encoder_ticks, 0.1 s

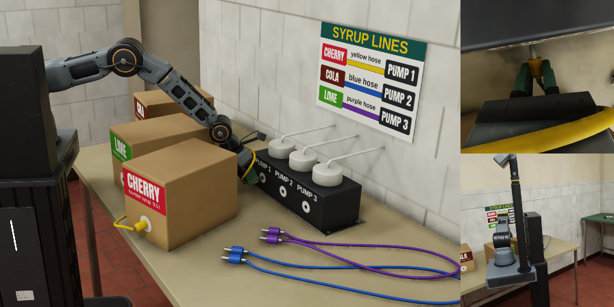R joints 94 66 70 0 16 147, 12 -649 57, -3 -47 -88, -87 -42 26, 21. Torso joints 579. Base. Camera -1419 -468 751, 92 -8 -39, -8 -100 0
3120,2799,2840,2053,2231,3717,21,579,0,0,2048

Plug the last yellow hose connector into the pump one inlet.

3117,2809,2818,2046,2243,3728,0,579,0,0,2048
